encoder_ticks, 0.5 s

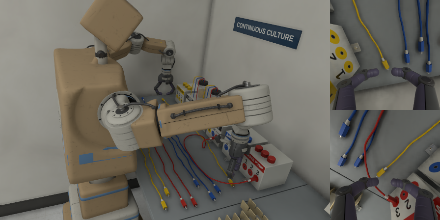R joints 112 27 -118 93 -72 12 124, 441 -268 44, 4 -6 -100, 86 51 0, 24, tips 0 -21 130, 0 20 130. L joints 106 37 -122 54 -77 18 91, 490 461 43, 2 7 -100, -96 28 0, 24, tips 0 21 130, 0 -20 131. Torso joints 419. Base. Camera -112 -755 635, 40 79 -46, 91 -42 7
3320,2359,700,3109,1231,2186,3454,24,0,-21,130,0,20,130,3259,2464,661,2666,1175,2257,3087,24,0,21,130,0,-20,131,419,0,0,2048

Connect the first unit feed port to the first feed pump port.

3294,2391,722,3087,1228,2206,3563,25,0,-21,130,0,20,130,3217,2411,638,2499,1162,2354,3186,24,0,21,130,0,-20,130,424,0,0,2048
